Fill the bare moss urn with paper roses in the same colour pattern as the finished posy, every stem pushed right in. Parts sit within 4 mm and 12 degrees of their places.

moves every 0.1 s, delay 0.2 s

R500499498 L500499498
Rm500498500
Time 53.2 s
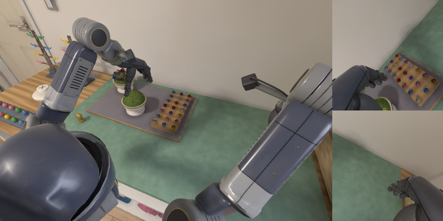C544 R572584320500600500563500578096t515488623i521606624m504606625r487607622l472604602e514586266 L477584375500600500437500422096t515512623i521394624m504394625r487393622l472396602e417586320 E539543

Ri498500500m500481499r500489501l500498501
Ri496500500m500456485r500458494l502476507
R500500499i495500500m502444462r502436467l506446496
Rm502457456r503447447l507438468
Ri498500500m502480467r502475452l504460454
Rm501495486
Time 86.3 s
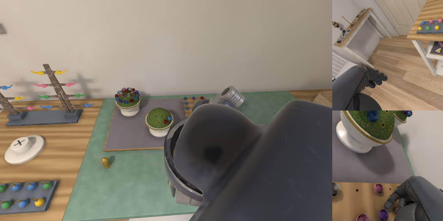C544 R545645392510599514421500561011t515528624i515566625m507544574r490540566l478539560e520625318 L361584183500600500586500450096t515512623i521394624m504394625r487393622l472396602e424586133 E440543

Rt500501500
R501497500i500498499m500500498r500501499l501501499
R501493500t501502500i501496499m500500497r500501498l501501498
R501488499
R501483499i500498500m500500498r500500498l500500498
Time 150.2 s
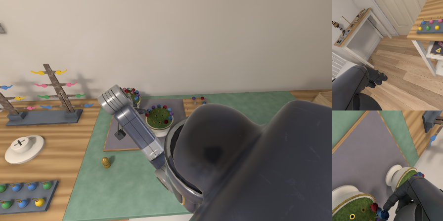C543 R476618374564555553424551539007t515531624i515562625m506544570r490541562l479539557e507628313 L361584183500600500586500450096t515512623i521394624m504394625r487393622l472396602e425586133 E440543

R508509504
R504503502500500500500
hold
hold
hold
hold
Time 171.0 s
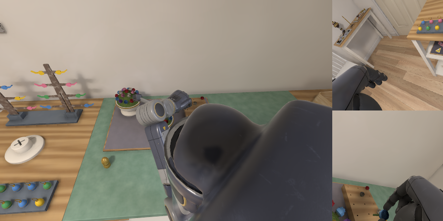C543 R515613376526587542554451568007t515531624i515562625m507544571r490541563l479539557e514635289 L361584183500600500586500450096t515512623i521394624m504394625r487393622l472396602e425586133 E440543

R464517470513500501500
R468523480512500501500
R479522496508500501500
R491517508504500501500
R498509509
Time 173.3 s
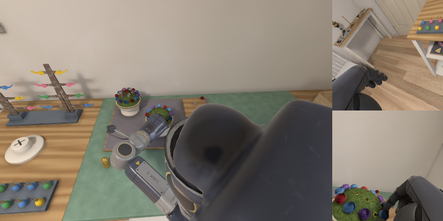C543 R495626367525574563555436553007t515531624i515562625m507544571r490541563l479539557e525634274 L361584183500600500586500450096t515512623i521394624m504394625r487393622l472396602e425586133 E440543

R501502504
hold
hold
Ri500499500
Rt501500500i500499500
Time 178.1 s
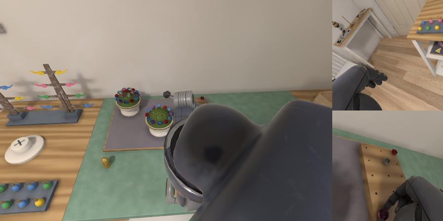C543 R533645391500600500561500580008t515531624i515564625m506544574r490540566l479539559e513632302 L361584183500600500586500450096t515512623i521394624m504394625r487393622l472396602e425586133 E440543

R501488500r500500498
R500483500l500500499
R500477500501499501500
R500470499501496503500
R499467498501492505500
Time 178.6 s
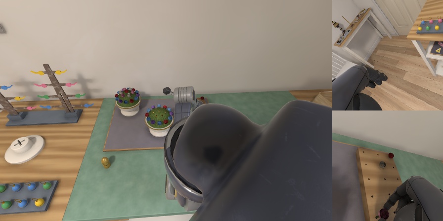C543 R533639391500600500561500580007t515532624i515563625m506544571r490541563l479540557e513631305 L361584183500600500586500450096t515512623i521394624m504394625r487393622l472396602e425586133 E440543

R496466498502487508500
R492467496503485510500
R488469495503484510500
R484471494503484510500
R481474494503485511500
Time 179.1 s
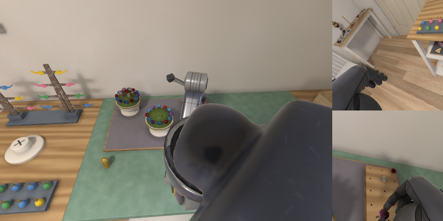C543 R529621390486599503543503590007t515532624i515563625m506544571r490540563l479540557e513627314 L361584183500600500586500450096t515512623i521394624m504394625r487393622l472396602e425586133 E440543

R478478493503484511500
R474483492503484510500
R472492493503485510500
R472504494503485511500
R477514496502487509500
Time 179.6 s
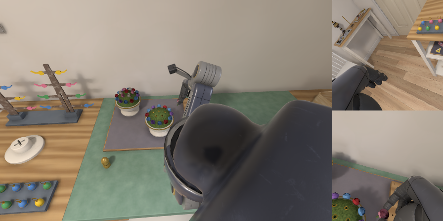C544 R518610387469595502517503599006t515532624i515563625m506544571r490540563l479540557e513624321 L361584183500600500586500450096t515512623i521394624m504394625r487393622l472396602e424586132 E440543

R485518497501491506500
R493514499501495504500
R498506500
hold
hold
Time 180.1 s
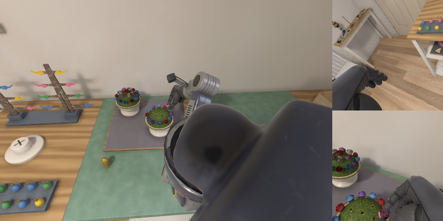C543 R506615385457590498496500600006t515532624i515563625m506544571r490540563l479540557e511627314 L361584183500600500586500450096t515512623i521394624m504394625r487393622l472396602e425586133 E440543

R500502499
R499504498
R498506498
R497508499
R496510500
R496511500
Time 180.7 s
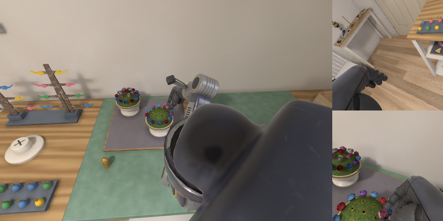C543 R505617385456590498496500600006t515532624i515563625m506544571r490540563l479540557e511628312 L361584183500600500586500450096t515512623i521394624m504394625r487393622l472396602e425586133 E440543

R496509500
R497506500
hold
R501501499
hold
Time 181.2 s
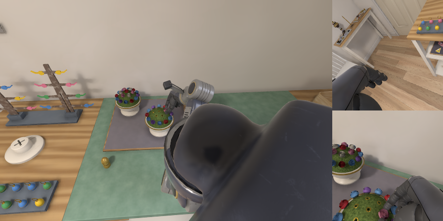C543 R503622385456590498496500600006t515532624i515563625m506544571r490540563l479540557e511630308 L361584183500600500586500450096t515512623i521394624m504394625r487393622l472396602e425586133 E440543

R501500500
hold
Rt500501500
Ri500499500
Rt500499500i500501500
Rt500498500i500503500
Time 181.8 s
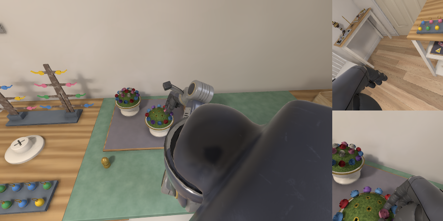C543 R503623385456590498496500600006t515532624i515563625m506544571r490540563l479540557e511630307 L361584183500600500586500450096t515512623i521394624m504394625r487393622l472396602e425586133 E440543

Rt500496500i500504500
hold
Rt500497500m500500501r500500501l500500501
Rt500498500m500500502r500500502l500500502
R502499500
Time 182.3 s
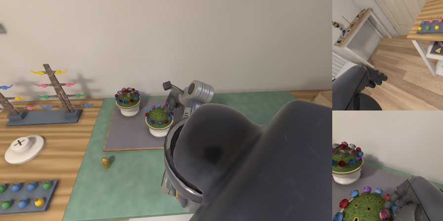C543 R503623385456590498496500600011t515529624i515566625m506544571r490540563l479540557e511630307 L361584183500600500586500450096t515512623i521394624m504394625r487393622l472396602e425586133 E440543

R503495500m500500502r500500502
R505490500m500500502l501500501
R509483500501499499500i500501500r500500501
R514478499501497496500t501497500i500502500
R521480495502493492500
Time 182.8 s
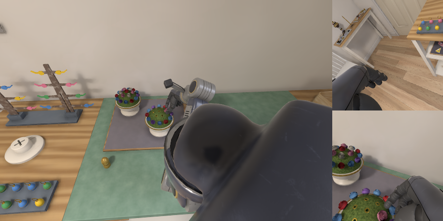C543 R504620385456590498496500600013t515527624i515567625m506543574r490540565l479539559e511629309 L361584183500600500586500450096t515512623i521394624m504394625r487393622l472396602e425586133 E440543

R528486490504489488500t500498500
R531497485505488486500
R530508482504488486500
R528517482504488486500
R525522483505488485500
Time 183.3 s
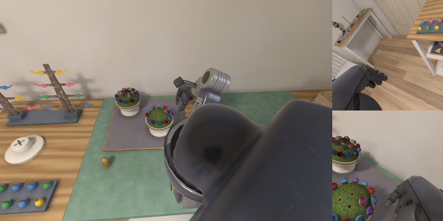C544 R516613381472596499482496598017t515524624i516569625m506544574r490540566l479539559e515626317 L361584183500600500586500450096t515512623i521394624m504394625r487393622l472396602e425586132 E440543

R522526484505488485500
R520529485504488486500
R516533487504488486500
R512534490504489487500
R506529494504491490500
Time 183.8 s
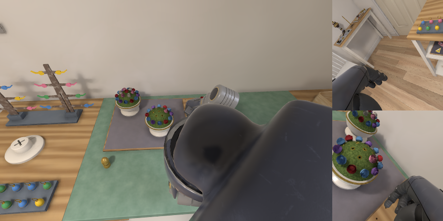C543 R531627371502600504457497590017t515524624i516569625m506544574r490540566l479539559e518631305 L361584183500600500586500450096t515512623i521394624m504394625r487393622l472396602e424586133 E440543

R503522497503494493500
R501512499
R501504500
hold
hold
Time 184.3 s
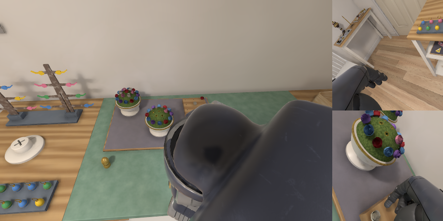C543 R533639369515598510446500584017t515524624i516569625m506544574r490540566l479539559e517635291 L361584183500600500586500450096t515512623i521394624m504394625r487393622l472396602e424586133 E440543

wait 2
R500507500
R500513500
R500514500
R501512500
hold
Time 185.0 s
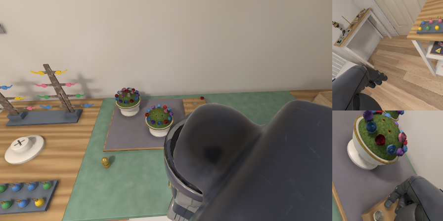C543 R533641369515598509447500585017t515524624i516569625m506544574r490540566l479539559e516635289 L361584183500600500586500450096t515512623i521394624m504394625r487393622l472396602e424586133 E440543

R501502499
hold
R501500500t500505500i499496500
hold
Rt500505500i500495500
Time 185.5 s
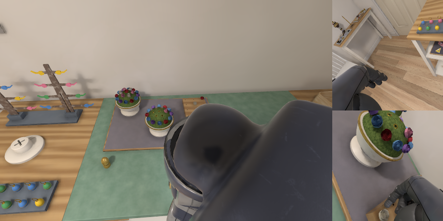C543 R533645369514598510447500584017t515524624i516569625m506544574r490540566l479539559e516635286 L361584183500600500586500450096t515512623i521394624m504394625r487393622l472396602e424586133 E440543

Rt500504500i500495500
Rt500502499i500497499m500500499
Rt500502499i500497499m500500498r500500498l500500499
R501498500t500503499i500497499m500500497l500500498
R501494500r500500497
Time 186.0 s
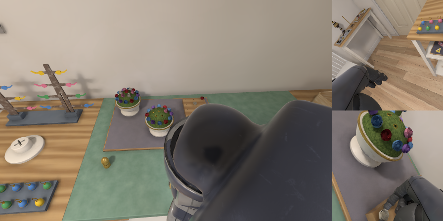C543 R533645369514598510447500585009t515530624i515564626m506544574r490540566l479539559e516635286 L361584183500600500586500450096t515512623i521394624m504394625r487393622l472396602e424586133 E440543

R501488500m500500498
R501483500l500500499
R501476500501498500500
R500469499502495501500
R496464498505491501500
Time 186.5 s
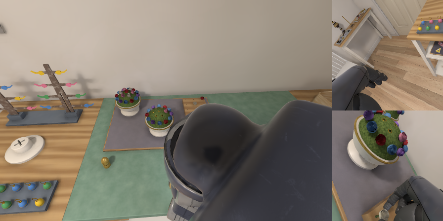C543 R533642369515598510447500584008t515530624i515563625m506544571r490540563l479539557e516635290 L361584183500600500586500450096t515512623i521394624m504394625r487393622l472396602e424586133 E440543

R491463498508488502500
R485464497510485503500
R480467497510484503500
R475471498510484502500e504497510
R471474499510484503500
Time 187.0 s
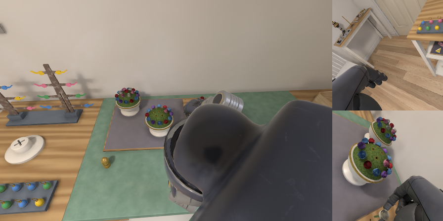C543 R530624369510597521435491575008t515531624i515562625m506544571r490540563l478539557e518633301 L361584183500600500586500450096t515512623i521394624m504394625r487393622l472396602e424586133 E440543

R469479500510484503500
R467485502510484503500
R466496505510485503500
R469509508510485503500
R477517509509487503500
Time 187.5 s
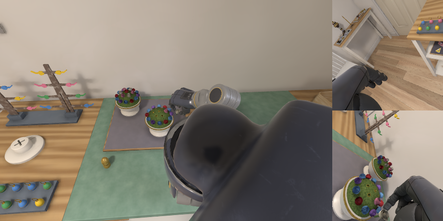C543 R512609370495591542415474546008t515531624i515562625m506544571r490540563l478539557e518631304 L361584183500600500586500450096t515512623i521394624m504394625r487393622l472396602e424586133 E440543

R487519508506491502500
R495515506503495501500
hold
hold
hold
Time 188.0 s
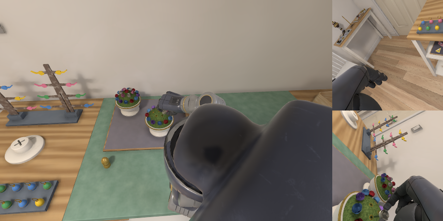C543 R500616374483584551409467524007t515531624i515562625m506544571r490540563l478539557e516634296 L361584183500600500586500450096t515512623i521394624m504394625r487393622l472396602e425586133 E440543

R501500500
hold
R501502501
R500504502501500500500
R499506502
R499508503
R499510504
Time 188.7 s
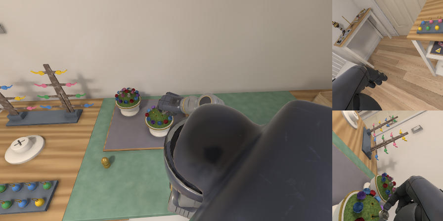C543 R500617375483584552409466524007t515531624i515562625m506544571r490540563l478539557e516634295 L361584183500600500586500450096t515512623i521394624m504394625r487393622l472396602e425586133 E440543

R498511504
R499509503
R499506503
hold
hold
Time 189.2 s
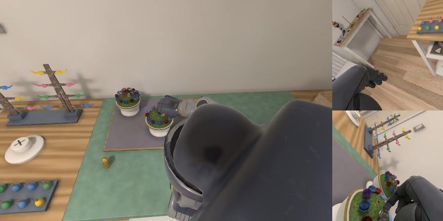C543 R499622377483584552409466523007t515531624i515562625m506544571r490540563l478539557e516634292 L361584183500600500586500450096t515512623i521394624m504394625r487393622l472396602e425586133 E440543

hold
Rt501502500
Rt500501500i500499500
Rt500499500i500501500
Rt500498500i500502500
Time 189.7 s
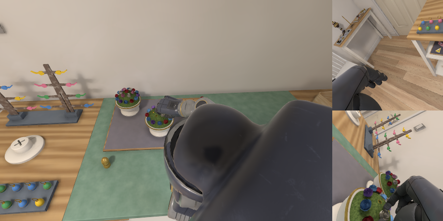C543 R499623377483583552409466523007t515531624i515562625m506544571r490540563l478539557e516634291 L361584183500600500586500450096t515512623i521394624m504394625r487393622l472396602e425586133 E440543

Rt500497500i500503500
Rt500497500i500503500
Ri500503500m500500501r500500501l500500501
Rt500498500i500503500m500500502r500500502l500500502
Rt500498500
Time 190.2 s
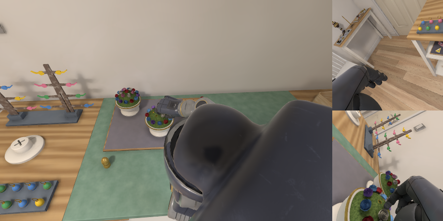C543 R499623377483583552409466523012t515528624i516565625m506544571r490540563l478539557e516634291 L361584183500600500586500450096t515512623i521394624m504394625r487393622l472396602e425586133 E440543

R502497499m500500502r500500502
R503493497l501500501
R505487494499501500500m500500501r500500501
R507480492499503500500t500498500i499502500m500500501r500500501
R512476492498507499500
R520476492495513498500
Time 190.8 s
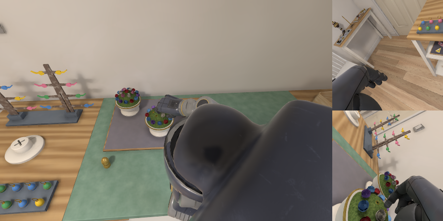C543 R499621376483584552409466524015t515526624i516568625m506544573r490540565l479539559e516634293 L361584183500600500586500450096t515512623i521394624m504394625r487393622l472396602e425586133 E440543

R529482496494516497500i500501500
R534492501494517497500
R536501504494517497500
R536507506494517497500
R535511508494517497500
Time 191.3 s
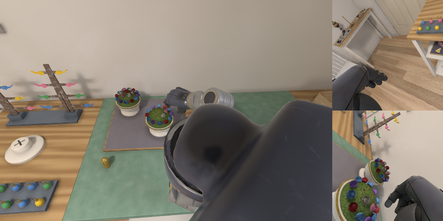C543 R512610373498588547416473547018t515524624i515570625m506544574r490540566l479539559e517633301 L361584183500600500586500450096t515512623i521394624m504394625r487393622l472396602e425586133 E440543

R534515509494518497500
R532518509494518497500
R530521509494517497500
R528524509494517496500
R525527509494517496500
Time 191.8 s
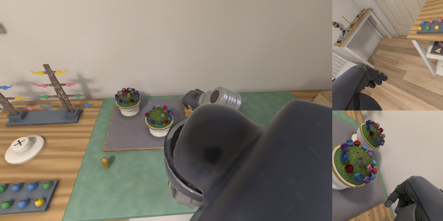C543 R531617377516593534435484574018t515524624i515570625m506544574r490540566l479539559e518632302 L361584183500600500586500450096t515512623i521394624m504394625r487393622l472396602e424586133 E440543

R521529508495517497500
R517532507495517497500
R511530505495514497500
R505524502497509498500
R501515501499504499500
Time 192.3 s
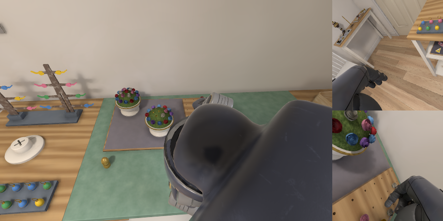C543 R544632380530594516462496592018t515524624i515570625m506544574r490540566l479539559e517633297 L361584183500600500586500450096t515512623i521394624m504394625r487393622l472396602e424586133 E440543

hold
hold
R501500500500500500500
hold
R501501500
